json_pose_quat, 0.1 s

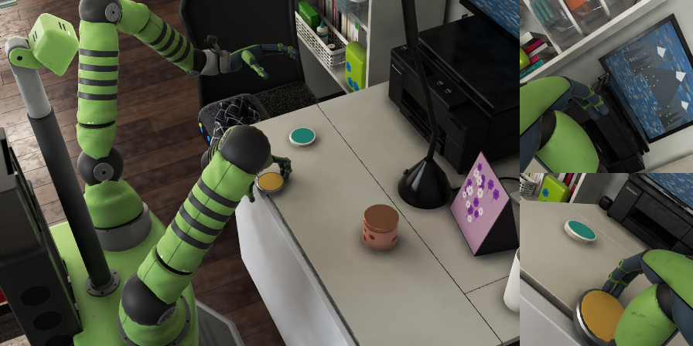R 480 120 6, 23 5 -97, 95 21 23, 100, tips 15 -17 143, 23 99 144, 6 99 144. L 617 320 247, 50 -87 1, -86 -50 6, 118, tips 15 27 141, 23 -110 144, 6 -110 144. Camera 19 -1214 1414, 23 68 -69, 92 -38 -7
{"right": {"position": [0.480, 0.120, 0.006], "rotation": [0.073, 0.620, 0.776, 0.090], "gripper": 0.100, "thumb": [0.015, -0.017, 0.143], "index": [0.023, 0.099, 0.144], "middle": [0.006, 0.099, 0.144]}, "left": {"position": [0.617, 0.320, 0.247], "rotation": [0.375, 0.620, -0.332, 0.604], "gripper": 0.118, "thumb": [0.015, 0.027, 0.141], "index": [0.023, -0.110, 0.144], "middle": [0.006, -0.110, 0.144]}}

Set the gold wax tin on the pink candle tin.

{"right": {"position": [0.480, 0.121, -0.002], "rotation": [0.118, 0.613, 0.767, 0.146], "index": [0.023, 0.098, 0.144]}, "left": {"rotation": [0.374, 0.620, -0.332, 0.604]}}
